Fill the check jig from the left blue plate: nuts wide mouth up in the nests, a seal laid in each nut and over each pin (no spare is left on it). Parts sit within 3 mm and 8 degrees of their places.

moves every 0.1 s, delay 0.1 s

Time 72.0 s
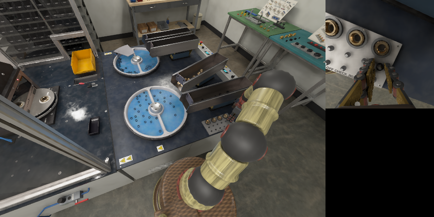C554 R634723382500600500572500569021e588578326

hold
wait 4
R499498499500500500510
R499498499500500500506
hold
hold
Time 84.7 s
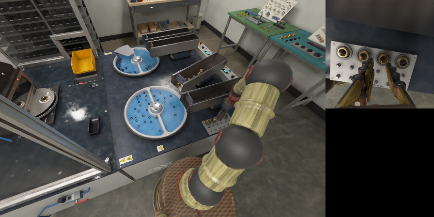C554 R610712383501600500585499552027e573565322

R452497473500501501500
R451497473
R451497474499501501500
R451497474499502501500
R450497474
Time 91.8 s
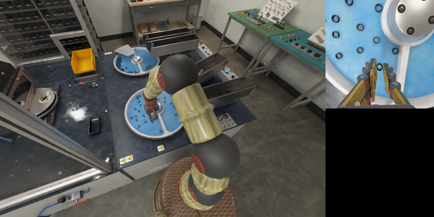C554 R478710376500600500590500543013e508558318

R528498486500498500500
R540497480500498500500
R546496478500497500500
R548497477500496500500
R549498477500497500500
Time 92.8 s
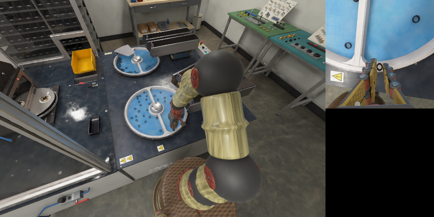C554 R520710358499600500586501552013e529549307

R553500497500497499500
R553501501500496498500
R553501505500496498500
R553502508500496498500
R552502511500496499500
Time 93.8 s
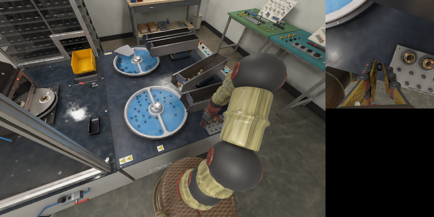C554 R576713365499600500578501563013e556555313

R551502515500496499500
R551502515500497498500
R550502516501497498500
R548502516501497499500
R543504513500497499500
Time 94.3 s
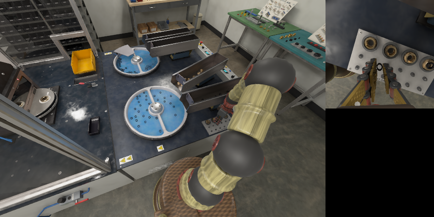C554 R603715373499600500574501567013e571562318

R527510508
R510514503
R500509500
hold
hold
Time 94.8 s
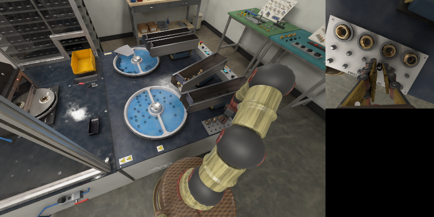C554 R615720376499600499572501569013e578569322

hold
hold
R500499499
R499499499
hold
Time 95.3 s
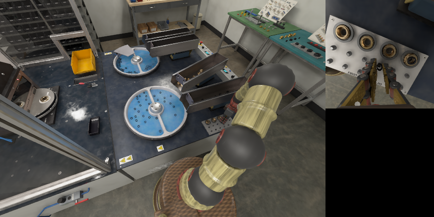C554 R616720377500600499572500569013e578569322

R498498498
hold
hold
hold
R500501499
R500503499
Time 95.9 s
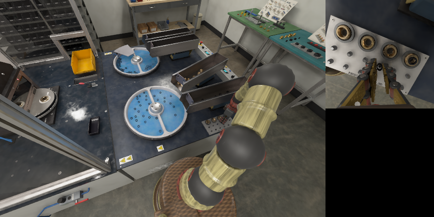C554 R615720376500600499572500569013e578569322

R500505499
R500506499501500500509
R500506499
hold
hold
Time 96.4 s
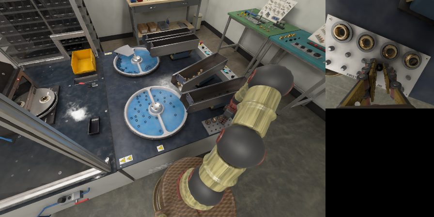C554 R616722377500600500572500569015e579570324

hold
hold
hold
hold
R499498499
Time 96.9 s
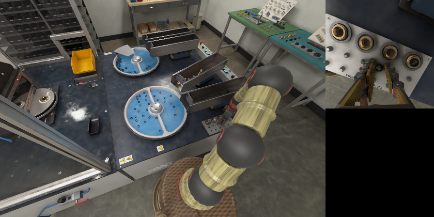C554 R616723376500600500572500569022e579571323

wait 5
R499497498
hold
R499498499
hold
hold
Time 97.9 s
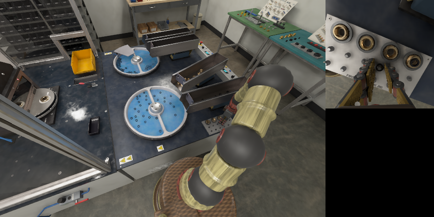C554 R615723376500600500572500569022e579571323

hold
R500499498
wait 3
R500498499500500500487
hold
hold
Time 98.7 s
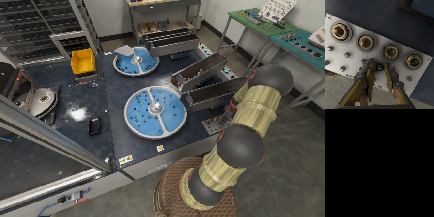C554 R616723376500600500572500569022e579571323

hold
hold
hold
hold
hold
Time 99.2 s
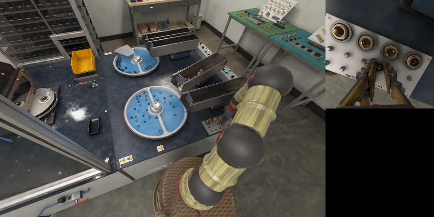C554 R616723376500600500572500569016e579571323

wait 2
R499488499
R498479503
R496482517
R495493528
R496502525
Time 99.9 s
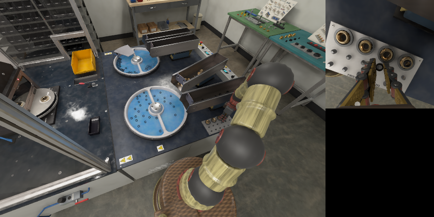C554 R615717382500600500572500569016e577568323

R498504514
R499502503
hold
R499497498
hold
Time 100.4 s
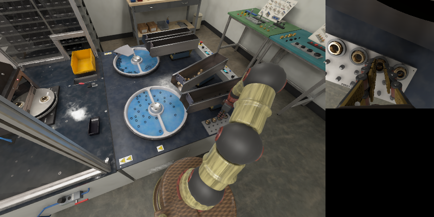C554 R614719387500600500572500569016e577572327

hold
hold
hold
R500498499
hold
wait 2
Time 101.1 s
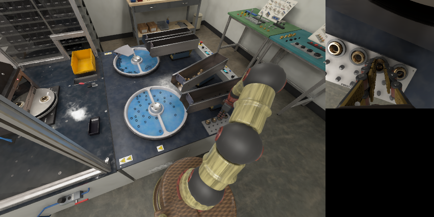C554 R614719387500600500572500569016e577572327

R499500499
R499501498
R499500498500502500500
R499499499500504500500
R499499499500506500500
R499499499500507500500
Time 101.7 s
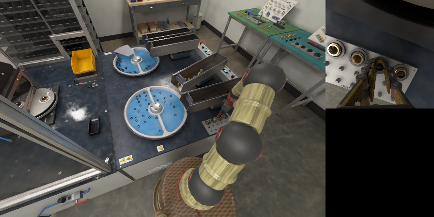C554 R614720387500600500574500567016e577572327

R500500499500508500500
R500500499500508500500
R499500498500507499500
R499500498500506499500
R499500498500504500500
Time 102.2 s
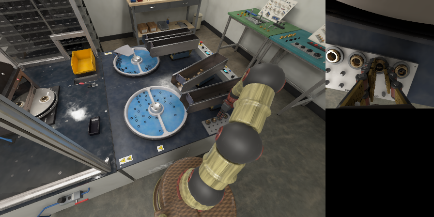C554 R614720387500600500583500556016e577572328

R499499498
hold
hold
R499499498500500500510
R499499499500500500505
hold
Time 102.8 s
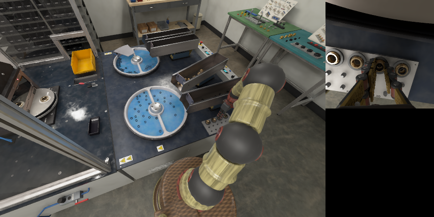C554 R614720387500600500585500553016e577572327

hold
hold
hold
R500498498
R500495498
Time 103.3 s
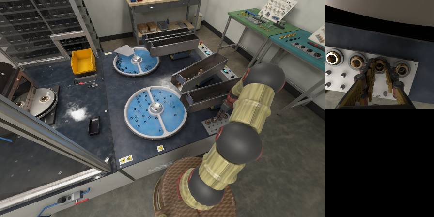C554 R614720387500600500585500553022e577572328

R499494499
hold
R499497499
hold
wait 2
R495486496500500500505
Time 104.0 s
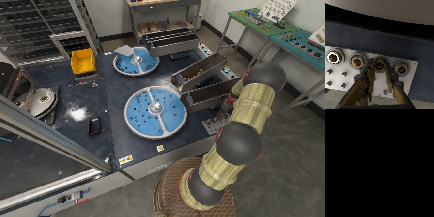C554 R614719387500600500585500553022e577571327

R488476493
R473480486
R458491478
R452496476
R452496476
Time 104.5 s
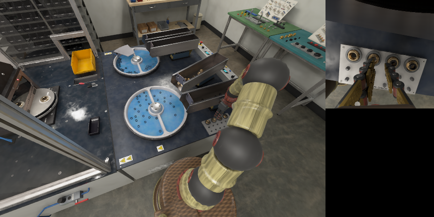C554 R603712382500600500585500553025e569563321

R453497476
R453497475
R453497476
R453497476
R453497476
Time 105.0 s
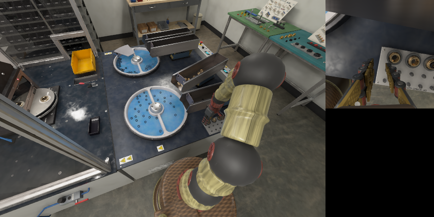C554 R577711369501600500585499553026e556555314

R453496475
R452497475
R452497477500501501500
R452497480
R450497482
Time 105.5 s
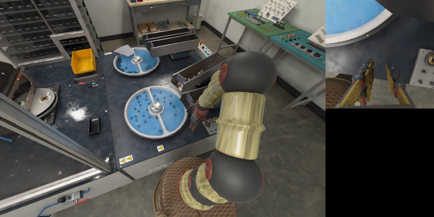C554 R551710357501600500585499552027e543550306

R449497487
R448498492
R448498498
R448499503
R449499509
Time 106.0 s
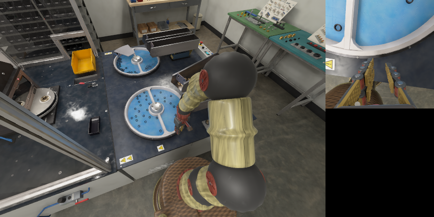C554 R524710352501600500585499552027e530548303

R450499513
R451500518
R452500522
R453500524
R453500525
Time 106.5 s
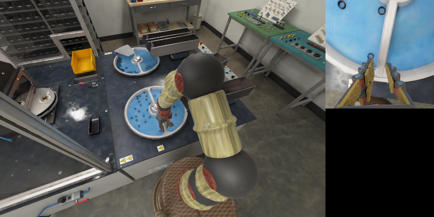C554 R497710359501600500585499552027e517552308

R454500525
R454500526
R455500526
R457502524
R470509516
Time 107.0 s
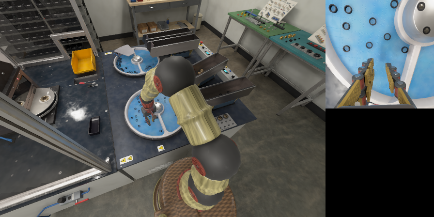C554 R471711373501600499585500552027e504559317

R485515508501501501500
R496511503
hold
hold
hold
